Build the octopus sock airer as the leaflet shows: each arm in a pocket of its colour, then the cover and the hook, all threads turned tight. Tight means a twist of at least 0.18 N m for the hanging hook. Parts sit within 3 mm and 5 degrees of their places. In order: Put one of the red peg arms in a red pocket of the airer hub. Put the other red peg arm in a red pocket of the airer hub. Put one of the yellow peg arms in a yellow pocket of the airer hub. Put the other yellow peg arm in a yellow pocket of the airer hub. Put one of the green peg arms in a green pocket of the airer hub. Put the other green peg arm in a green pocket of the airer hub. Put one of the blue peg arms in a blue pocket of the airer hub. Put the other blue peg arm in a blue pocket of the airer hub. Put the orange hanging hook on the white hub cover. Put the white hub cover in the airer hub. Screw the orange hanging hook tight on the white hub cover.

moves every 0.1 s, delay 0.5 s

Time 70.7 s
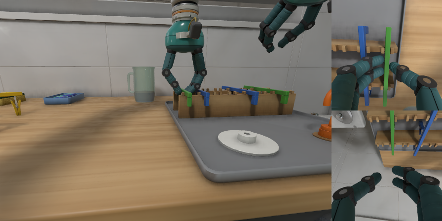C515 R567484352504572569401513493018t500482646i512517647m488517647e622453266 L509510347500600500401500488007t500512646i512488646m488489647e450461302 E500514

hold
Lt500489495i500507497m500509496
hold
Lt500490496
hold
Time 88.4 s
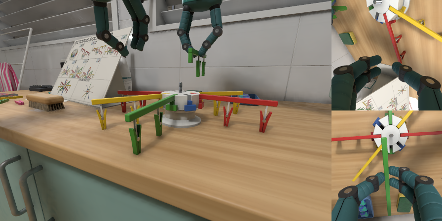C515 R516491351498600503410497543003t500490645i512510647m488510647e572450299 L477486342515582555428547449018t500518646i512483646m488483647e399450289 E500514

L499500501
R500500500 L500500500500500500500
hold
R500500500499500500500
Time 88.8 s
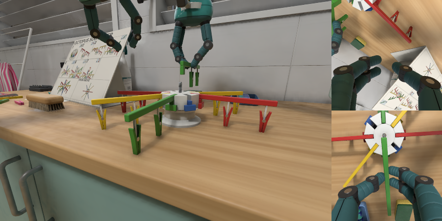C515 R514496353498600501410498543003t500490645i512510647m488510647e566454301 L473483348518573566407534487018t500518646i512483646m488483647e393450285 E500514

R500501501
R503507506500501500500
R506514511
R507518512500501500500
R505519509
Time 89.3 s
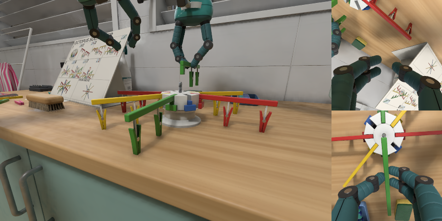C515 R514496353498600501410498543003t500490645i512510647m488510647e566453301 L473483348518573566406533489018t500518646i512483646m488483647e392450285 E500514

R502517504e501504501
R500515500501501500500e504504501
R500513499t500510496m500491496
R500515499
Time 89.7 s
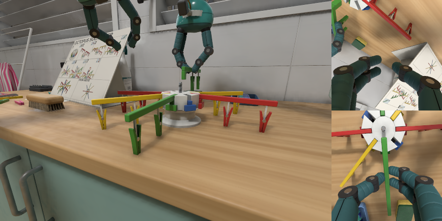C515 R515500356498600500410498544003t500490645i512510647m488510647e566455301 L473483348518573566406533489018t500518646i512483646m488483647e392450285 E500514

R500513500
R500513500
R500508500
R500503500
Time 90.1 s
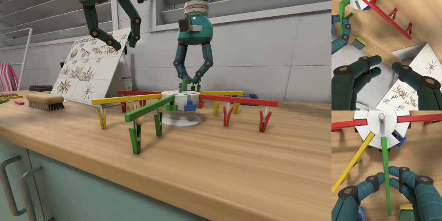C515 R516507358498600501411498545003t500490645i512510647m488510647e566458301 L473483348518573566406533489018t500518646i512483646m488483647e392450285 E500514

hold
hold
hold
hold
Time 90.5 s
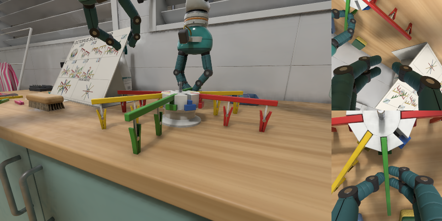C515 R516513357498600501411498545003t500489645i512509646m488510647e567461302 L473482348518573566406533489018t500518646i512483646m488483647e392450285 E500514

hold
R499500500
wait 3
Rt500506498i500496499m500495498
Rt500501500i500499500m500499500
Rt500499500i500501500m500501500
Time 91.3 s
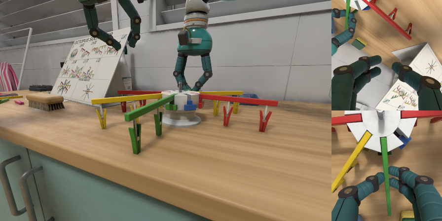C515 R516513357498600501411498545003t500489645i512509646m488510647e567462302 L473483348518573566406533489018t500518646i512483646m488483647e392450285 E500514

Rt500497500i500503500m500503500
Rt500496499i500504499m500504499
Rt500494500i500506500m500506500
Rt500496500
Rm500503500
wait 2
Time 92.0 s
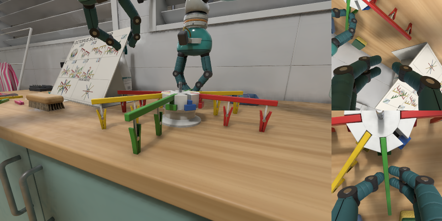C515 R516513357498600501411498545007t500487646i512511647m488512647e567462302 L473483348518573566406533489018t500518646i512483646m488483647e392450285 E500514

hold
hold
hold
hold
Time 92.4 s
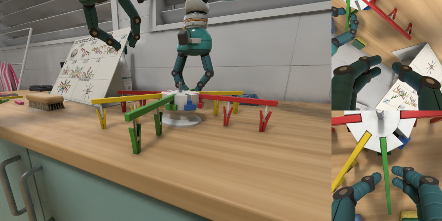C515 R516513357498600501411498545017t500482646i512517647m488517647e567462302 L473483348518573566406533489018t500518646i512483646m488483647e392450285 E500514

R500494500 L503500499
R500482500 L511501496500500498500e506496503
R503470499504496500500 L522501492499501497500
R509461495512488501500 L533502487498502495500
R515462491520481501500 L539502485498503495500
R520469489527477499500e556485481 L539502485498503495500
R522476488530475497500e559490475 L535502487498502495500
R521478486531474494500e556493471 L527501490499501496500
R520480487530475492500 L518501494499501497500
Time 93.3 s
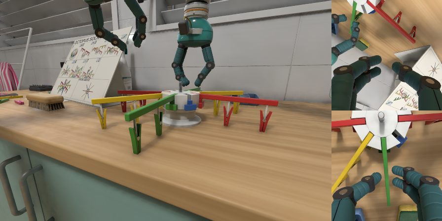C515 R516506357498600503410497543017t500482646i512517647m488517647e568458301 L478483346520573566407535490018t500518646i512483646m488483647e395449286 E500514

R516485490525481492500 L508501497
R510490493516489494500
R504495497508495496500 L499500500
hold
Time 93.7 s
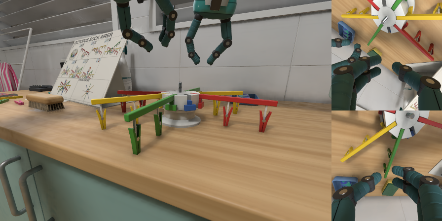C515 R524492354493592538401488509017t500482646i512517647m488517647e591452293 L494484340528573563410542492018t500518646i512483646m488483647e404450292 E500514

hold
hold
hold
L500500500 B500498497
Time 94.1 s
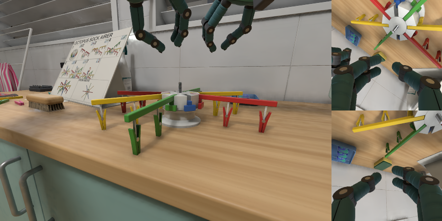C515 R531485351487574566402501479017t500482646i512517647m488517647e607451283 L499484339530573562411544492018t500518646i512483646m488483647e407451294 E500514

B499493490
B498488482
B498483475
B498479469
B497475464
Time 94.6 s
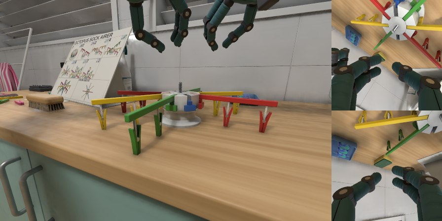C515 R531484350487573567403503478017t500482646i512517647m488517647e607451282 L499484338530573562411544492018t500518646i512483646m488483647e407451293 E500514

B496472459
B495469454
B495467450
B495465447
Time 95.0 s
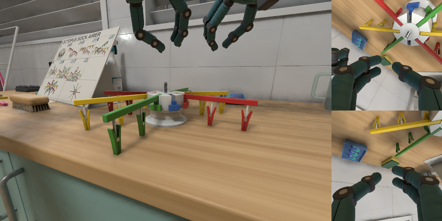C515 R531484350487573567403503478017t500482646i512517647m488517647e607451282 L499484338531572562411544492018t500518646i512483646m488483647e407451294 E500514

B494464445
B494463445
B494462444
B495463445
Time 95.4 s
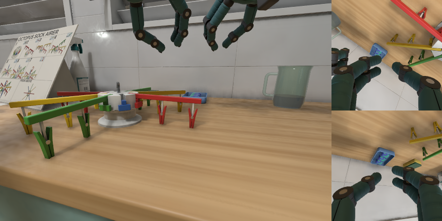C515 R531484350487573567403503478017t500482646i512517647m488517647e607451282 L499484338530573562411544492018t500518646i512483646m488483647e407451293 E500514

B495465447
B495467449
B495469454
B496471457
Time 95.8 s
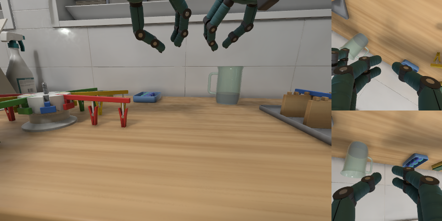C515 R531484350487573567403503478017t500482646i512517647m488517647e607451282 L499484338530573562411544492018t500518646i512483646m488483647e407451293 E500514

B497475463
B497479468
B498483474
B498487481
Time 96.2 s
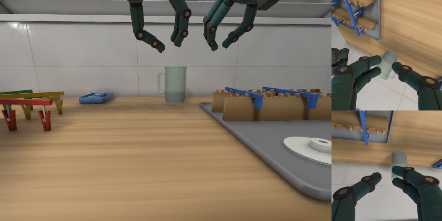C515 R531484350487573567403503478017t500482646i512517647m488517647e607451282 L499484338530573562411544492018t500518646i512483646m488483647e407451293 E500514

B499492488
hold
hold
R498500500
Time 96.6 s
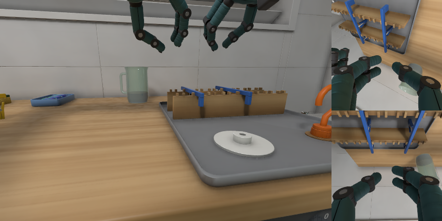C515 R531484350487573567403503478017t500482646i512517647m488517647e607451282 L499484338530573562411544492018t500518646i512483646m488483647e407451293 E500514

hold
hold
hold
hold
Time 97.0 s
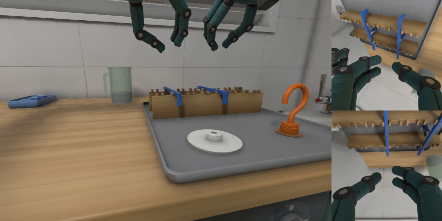C515 R531484350487573567403503478017t500482646i512517647m488517647e607451282 L499484338530573562411544492018t500518646i512483646m488483647e407451294 E500514

hold
R500504501493500499500
R501508501484500497500
R501513503473501495500
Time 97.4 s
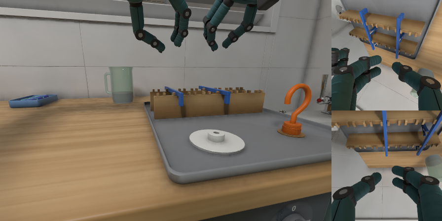C515 R531484350487573567403503478017t500482646i512517647m488517647e607451282 L499484338530573562411544492018t500518646i512483646m488483647e407451294 E500514

R500518503466501493500
R499523503464500493500
R500528503465500494500
R501528502475500496500
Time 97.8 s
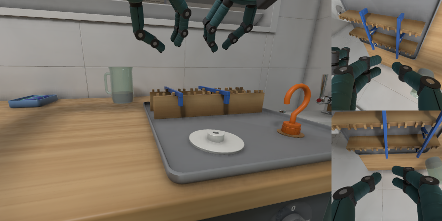C515 R531486350488578562403503478017t500482646i512517647m488517647e606451283 L499484338530573562411544492018t500518646i512483646m488483647e407451294 E500514

R501525501487500497500
R501514500
R500505500
hold
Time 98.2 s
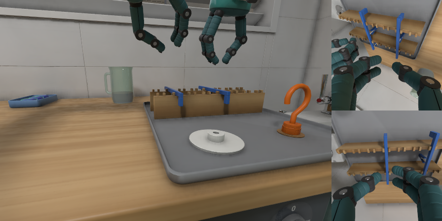C515 R532495350497598518403501477017t500482646i512517647m488517647e593451292 L499484338530573562411544492018t500518646i512483646m488483647e407451293 E500514

R501500501500501500500
hold
R500500500
R499501500
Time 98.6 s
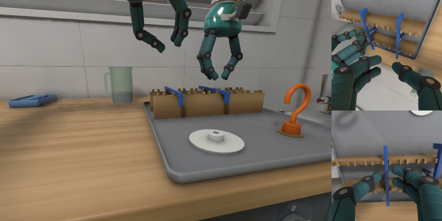C515 R532503350500600500403500477017t500482646i512517647m488517647e583456297 L499484338530573562411544492018t500518646i512483646m488483647e407451293 E500514

R499508506
R498517511
R498522509
R499521505e499507501
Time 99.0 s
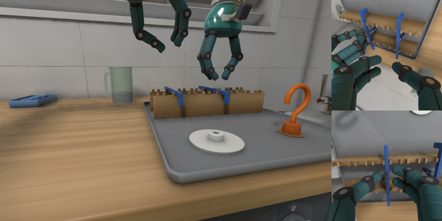C515 R532503350500600500402500478017t500482646i512517647m488517647e583456297 L499484338530573562411544492018t500518646i512483646m488483647e407451293 E500514

R500513502
hold
hold
hold
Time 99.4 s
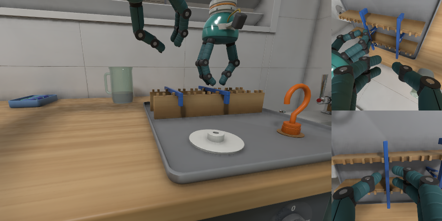C515 R531508353500600500402500478017t500482646i512517647m488517647e581458298 L499484338530573562411544492018t500518646i512483646m488483647e407451293 E500514

Rt500506500i500494500m500495500
R500500500
Rt500506500i500494500m500495500
Rt500506500i500494500m500495500
Rt500506500i500494500m500495500
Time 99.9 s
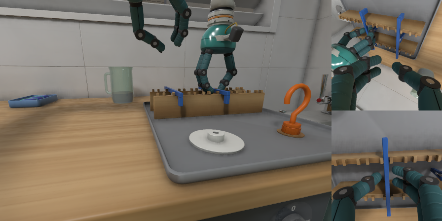C515 R531512354500600500402500478017t500482646i512517647m488517647e581460298 L499484338530573562411544492018t500518646i512483646m488483647e407451294 E500514

Rt500500499i500499499m500495500
R500501500t500505498i500496498m500497499
Rt500509495i500493496m500495497
Rt500513494i500490496m500493496
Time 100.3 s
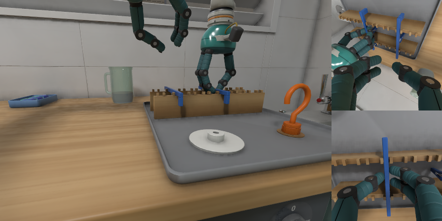C515 R531512354500600500402500478007t500488646i512512647m488512647e581460298 L499484338530573562411544492018t500518646i512483646m488483647e407451294 E500514

hold
hold
Rm500492497
hold
hold
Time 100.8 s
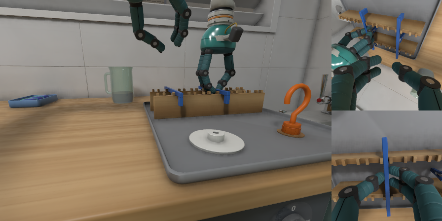C515 R531512354500600500402500478004t500489646i512510647m488510647e581460298 L499484338530573562411544492018t500518646i512483646m488483647e407451294 E500514

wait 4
R500494500
R500482500
R500469500
R500460499
R502457499503507501500
R506462499506521501500
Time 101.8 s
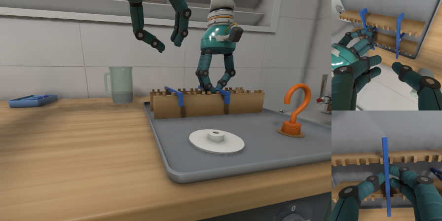C515 R531512354500600500402500478003t500490645i512510647m488510646e581460298 L499484338530573562411544492018t500518646i512483646m488483647e407451294 E500514

R510471498509533502500e517483490
R511481498511541505500e523485488
R512489498511543507500
R512491498511544509500
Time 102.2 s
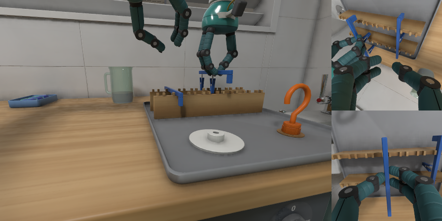C515 R531498354500600500402500479003t500490645i512510647m488510646e579454298 L499484338530573562411544492018t500518646i512483646m488483647e407451293 E500514

R512492498511543511500
R512492498511542513500
R512492498511542515500 L501501501497500502500
R512491498511542517500e522498485 L502504504491500505500
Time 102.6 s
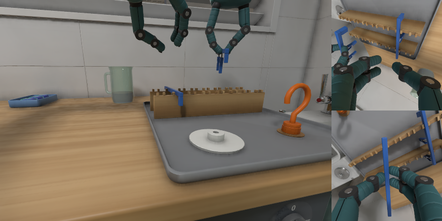C515 R535487354499599515404495529003t500490645i512510647m488510646e586447294 L499484338530573562411544492018t500518646i512483646m488483647e407451294 E500514

R512491499511540518500e520497485 L505507508483500509500
R511492499510537519500e518499487 L507511511476500513500
R510494499509534519500e516502488 L508514512472501514500
R510495499508530519500e515502488 L508517511473501514500
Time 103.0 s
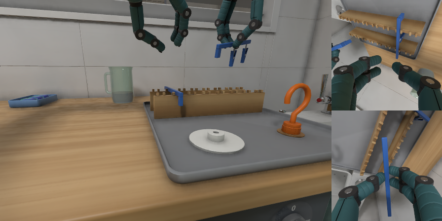C515 R540483353498594533442472577003t500490645i512510647m488510646e597446288 L499484338530573561411544492018t500518646i512483646m488483647e407451294 E500514

R509493499508527518500 L507518511476501513500
R509493498508527519500 L506520509480500511500
R509493498509529523500 L504522506486500507500
R509493499509528524500 L501519503493500503500
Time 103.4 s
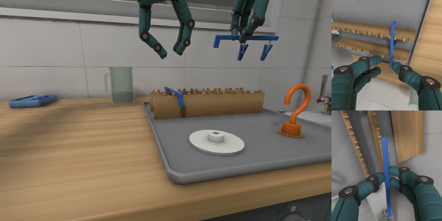C515 R545480353497587549502451587003t500490645i512510647m488510646e605446282 L501489342518591538405526482018t500518646i512483646m488483647e417449297 E500514

R507495499507522519500 L499512502497499501500
R505496499505515513500
hold
R501500500500502502500
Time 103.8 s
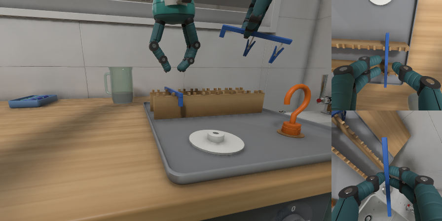C515 R549477353496579561551449570003t500490645i512510647m488510646e611447277 L503497344502600504402503479018t500518646i512483646m488483647e439451300 E500514

hold
hold
hold
hold
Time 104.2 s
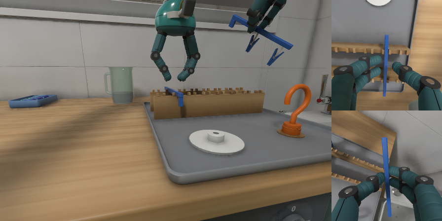C515 R552474352496572569579460546003t500490645i512510647m488510646e616448273 L503501345500600499402500478018t500518646i512483646m488483647e444454301 E500514

R501500500 L501500500
hold
L501500500
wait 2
L499509506
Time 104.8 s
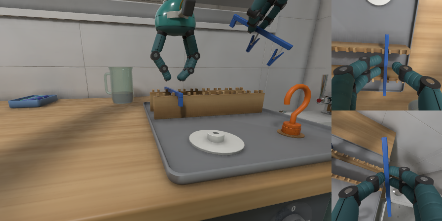C515 R552475352496572569580461546003t500490645i512510647m488510646e616449273 L503501345500600500402500478018t500518646i512483646m488483647e444454301 E500514

L497518510500500501500
R500500500 L497523508
L499520504
L500512501
hold
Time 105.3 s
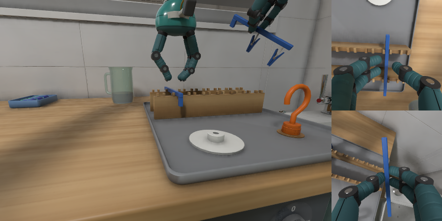C515 R552475352496572569580461546003t500490645i512510647m488510646e616449273 L504501345500600500402500478018t500518646i512483646m488483647e444454301 E500514

L500500500
hold
Lt500495500i500503501m500505500
Li500504501m500506500
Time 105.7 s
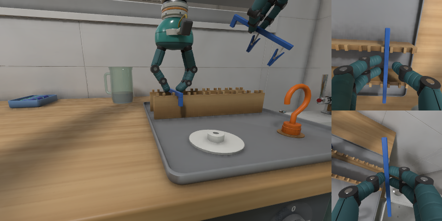C515 R552475352496572569580461546003t500490645i512510647m488510646e616449273 L503509348499600500403499478018t500518646i512483646m488483647e445459302 E500514

Rt500510496m500491496 Lt500495500i500505500m500506500
Lt500495500i500506500m500506500
Lt500495500i500506500m500506500
Lt500499500i500506500m500502500
Lt500497498i500502498m500504498
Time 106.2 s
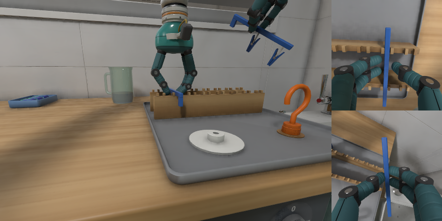C515 R552474352496572569580461546003t500490645i512510647m488510646e616449273 L503511348499600500402499478014t500516646i512484647m488485647e445459302 E500514

Lt500492496i500505497m500507496
Lt500488495i500507496m500509496
Lt500488495i500508497m500509496
hold
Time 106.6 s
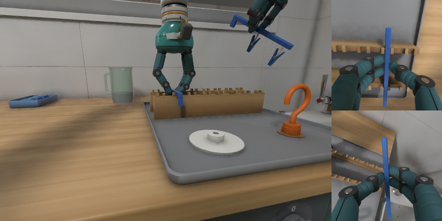C515 R552474352496572569580461546003t500490646i512510647m488510646e616449273 L503510348500600500402500478005t500512646i512489648m488490648e445459302 E500514

hold
hold
hold
hold
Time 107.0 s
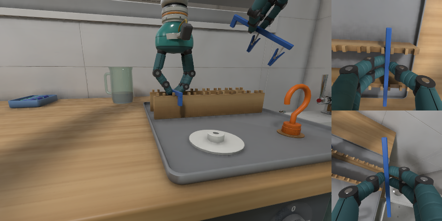C515 R552475352496572569580461546003t500490646i512510647m488510646e616449273 L503511348500600500402499478003t500511645i512490646m488490647e445459302 E500514

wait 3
L500498500
L500489500
R498500499 L500477500
R489499495500500502500 L500467500
R477499490499499503500e492496508 L498460500501500500500
R461499483497498506500e487495513 L489458500503499501500
R448498478496497508500e480494518 L478460500505497501500
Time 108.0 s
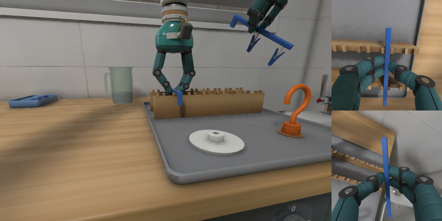C515 R552475352496572569580461546003t500490646i512510647m488510646e616449273 L503510348499600500402499478003t500510645i512490647m488490647e445459302 E500514

R441499476496496508500e476496522 L461470500508495502500
R440497475496496509500e472496522 L447476500511493502500e443484492
R440499474496496509500e469497523 L440481499512492502500e438486487
R440496475496497509500e465496522 L442480499513493502500
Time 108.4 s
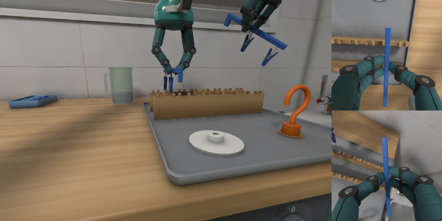C515 R545475349493573568581464547003t500490646i512510647m488510646e614449274 L502495348500600501402500478003t500510645i512490647m488490647e446453300 E500514

R440499475496497509500e464497521 L441482499513493502500
R441498475496496509500e462496518 L442482499513492501500
R440499475496496509500 L441482499513492501500
R441498475496496510500 L442481499513493501500
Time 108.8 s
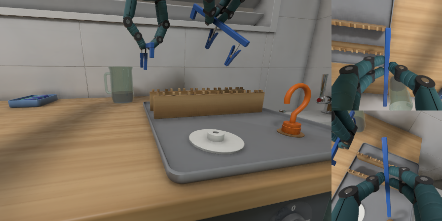C515 R520473339480575563582478553003t500490646i512510647m488510646e604446283 L484482348496599514405501470003t500510645i512490647m488490647e431444298 E500514

R443499476496497509500 L442482499512493500500
R447498477497497508500 L442480500513493500500
R457498481498497507500e469497505 L441481500514493500500
R472499488498498505500e480498502 L442482499514494499500e465502461
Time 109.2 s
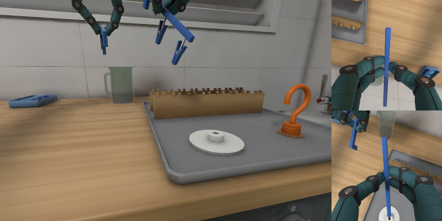C515 R494473327467575557581492558003t500490646i512510647m488510646e588445292 L458474348492594533409506459003t500510645i512490647m488490647e406440289 E500514

R487500494 L444482499513494499500e469501460
R496499498 L449481500512495499500
L461489500509496499500
L474492500507497500500
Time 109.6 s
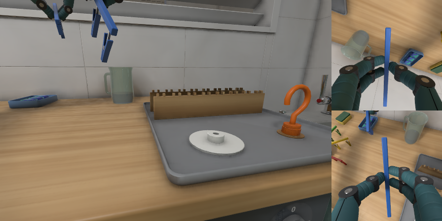C515 R470472317455573551579505562003t500490646i512510647m488510646e570445298 L432466348487586550413515452003t500510645i512490647m488490647e388440276 E500514

L487496500
hold
hold
hold
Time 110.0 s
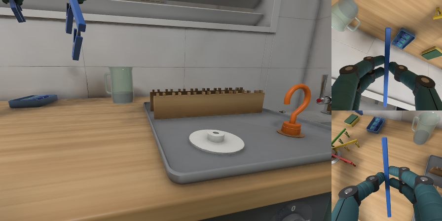C515 R464472315453573550578508562003t500490646i512510647m488510646e564444298 L409458348484575564418526449003t500510645i512490647m488490647e374441260 E500514

hold
B500503503
L500500500500500499500 B499508508
B499514514
B499520520
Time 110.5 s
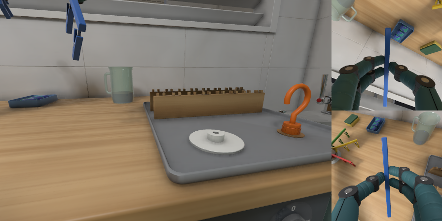C515 R464472315453573550578508562003t500490646i512510647m488510646e564444298 L404456348482572567419528449003t500510645i512490647m488490647e371442255 E500514

B498525525
B497529529
B497532532
B497534534
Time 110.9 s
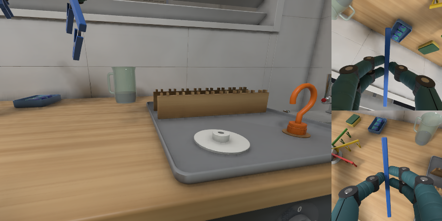C515 R464472315452573550578508562003t500490646i512510647m488510646e565444298 L404456348483572567419528449003t500510645i512490647m488490647e372442256 E500514

L500500500 B497536536
B496536536
B496535535
B497533534
